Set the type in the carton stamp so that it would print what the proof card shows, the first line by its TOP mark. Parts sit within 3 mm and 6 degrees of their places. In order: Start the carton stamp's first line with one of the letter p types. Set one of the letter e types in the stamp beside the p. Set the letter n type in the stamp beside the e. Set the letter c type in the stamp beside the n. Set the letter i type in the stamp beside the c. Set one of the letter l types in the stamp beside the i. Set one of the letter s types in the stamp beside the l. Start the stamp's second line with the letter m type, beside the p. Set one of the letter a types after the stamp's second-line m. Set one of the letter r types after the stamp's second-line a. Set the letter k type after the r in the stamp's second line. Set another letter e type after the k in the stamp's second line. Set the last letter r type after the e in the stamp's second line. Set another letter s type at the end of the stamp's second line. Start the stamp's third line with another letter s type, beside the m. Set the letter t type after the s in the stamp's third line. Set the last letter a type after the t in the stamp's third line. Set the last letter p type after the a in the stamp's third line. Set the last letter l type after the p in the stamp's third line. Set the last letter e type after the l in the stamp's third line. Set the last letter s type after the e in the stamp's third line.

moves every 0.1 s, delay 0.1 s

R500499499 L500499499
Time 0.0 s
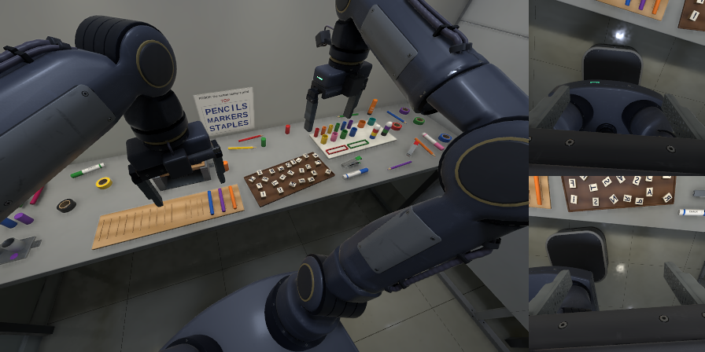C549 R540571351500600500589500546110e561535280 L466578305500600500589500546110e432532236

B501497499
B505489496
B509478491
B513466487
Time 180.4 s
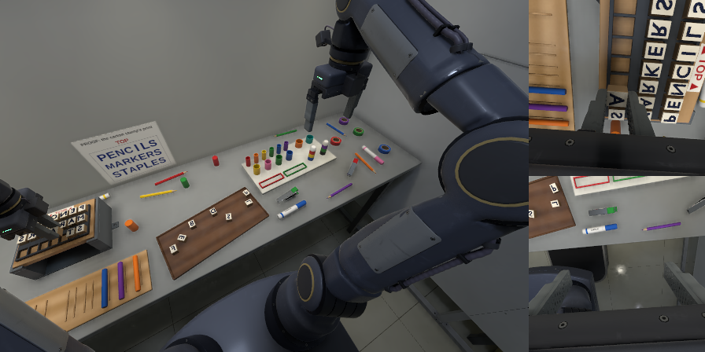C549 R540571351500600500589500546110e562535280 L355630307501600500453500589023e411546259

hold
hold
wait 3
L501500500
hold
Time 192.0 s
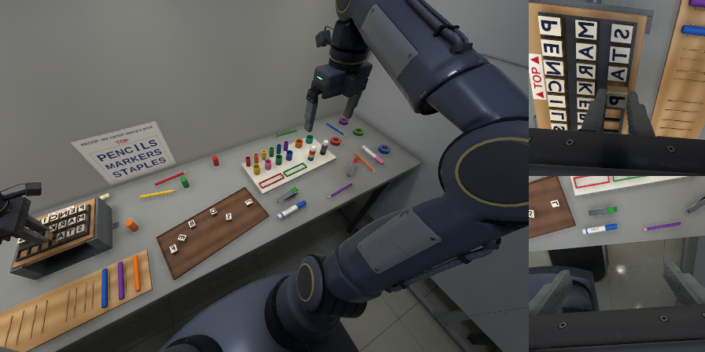C549 R540571351500600500589500546110e562535280 L349631304500600500547500412023e397550246

hold
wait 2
L502499499
L502500500
hold
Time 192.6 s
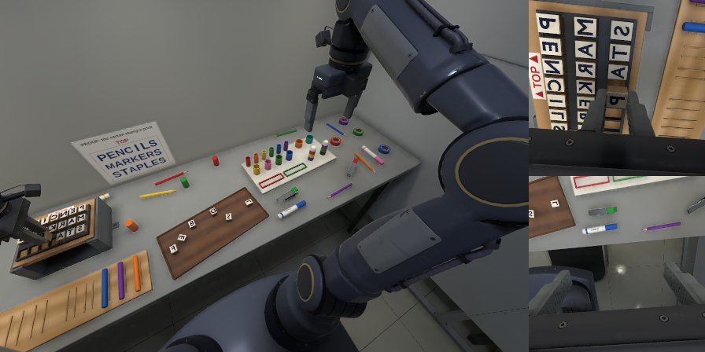C549 R540571351500600500589500546110e561535280 L349631304500600500547500412023e397550246

hold
hold
L501506499
L500512499
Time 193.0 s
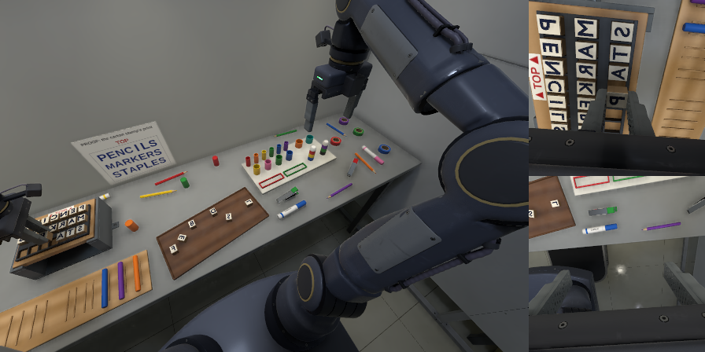C549 R540571351500600500589500546110e561535280 L349632304500600500547500412023e397550246

L500514499
L500512499
L501512499
L501512499
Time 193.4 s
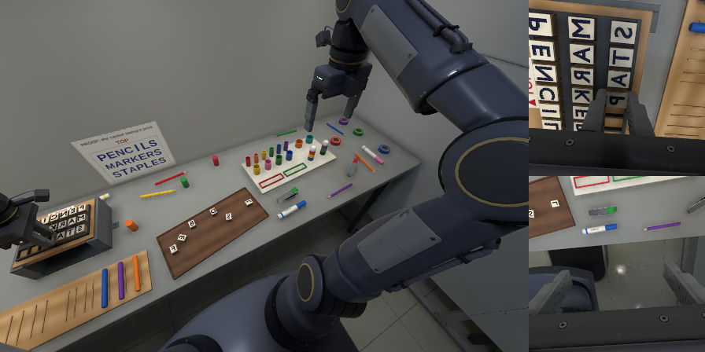C549 R540571351500600500589500546110e561535280 L349637304500600500547500412023e395551247

L501510499
hold
L501504499
L501501499
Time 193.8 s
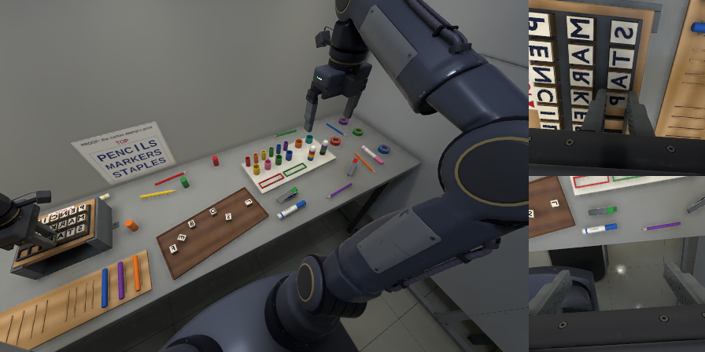C549 R540571352500600500589500546110e561535280 L349638304500600500547500412023e395551247

L501500499
L501500499500500500500
hold
hold
L501500499500500500510
L501500499500500500508
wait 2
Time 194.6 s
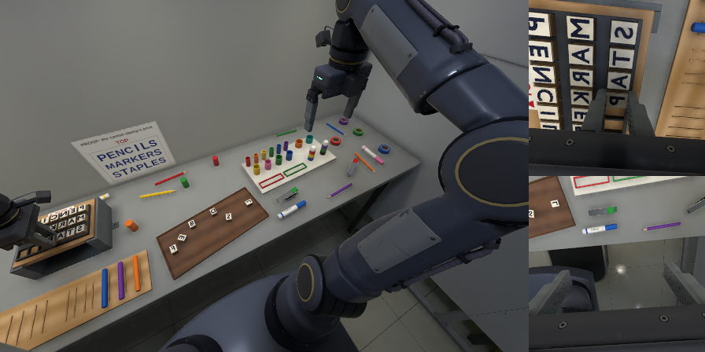C549 R540571351500600500589500546110e562535280 L349638304500600500547500412023e395551247

hold
hold
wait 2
L500492500
L503485501500499500500
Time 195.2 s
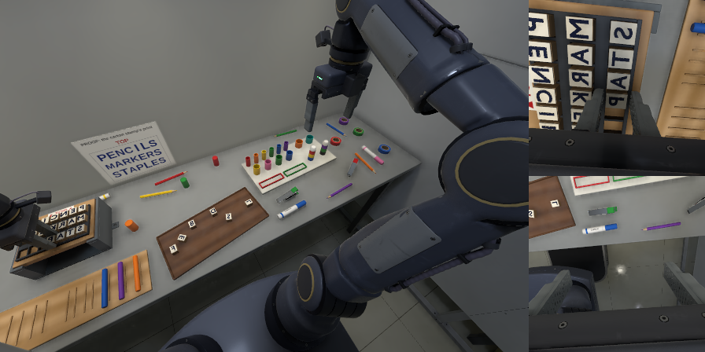C549 R540571351500600500589500546110e562535280 L349638304500600500547500412031e396551247

L520483506500496500500
L538485511500493500500
L552489516500489500500
L559493518500485500500
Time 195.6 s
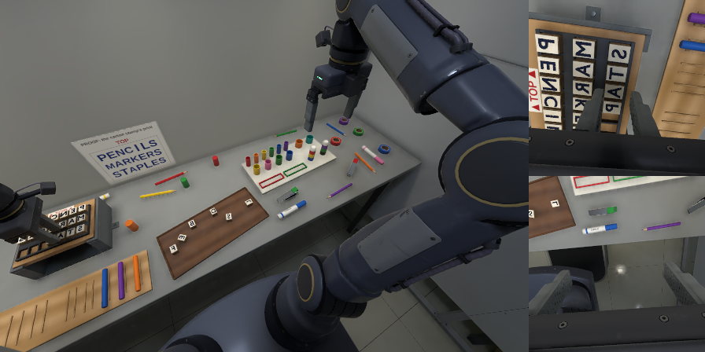C549 R540571351500600500589500546110e562535280 L360632308500600500554500416031e402546245

L563497520500481500500
L563499520500478500500
L561501519500477499500
L561501519500476499500
